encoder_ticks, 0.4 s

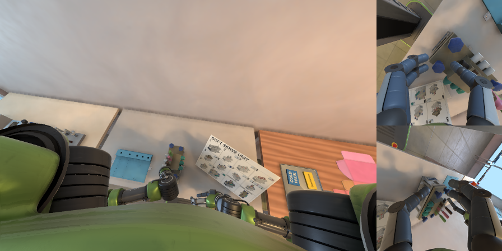R joints -85 -52 135 -17 -71 -27, 112 -29 194, -5 74 -67, -52 56 65, 37, tips 0 -28 146, 12 26 147, -12 26 146. L joints -69 -40 133 -40 -102 -81, 186 140 174, 0 0 -100, 81 59 0, 42, tips 0 30 145, 12 -29 146, -12 -29 146. Torso joints 791. Base. Camera 98 12 975, 50 8 -86, 16 -99 0
1085,1462,3589,1855,1243,1746,37,0,-28,146,12,26,147,-12,26,146,1262,1594,3565,1597,885,1130,42,0,30,145,12,-29,146,-12,-29,146,791,0,0,2048

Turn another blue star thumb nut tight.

1087,1463,3589,1856,1243,1744,37,0,-28,146,12,26,147,-12,26,146,1310,1661,3471,1596,937,1109,42,0,30,145,12,-28,146,-12,-29,146,791,0,0,2048
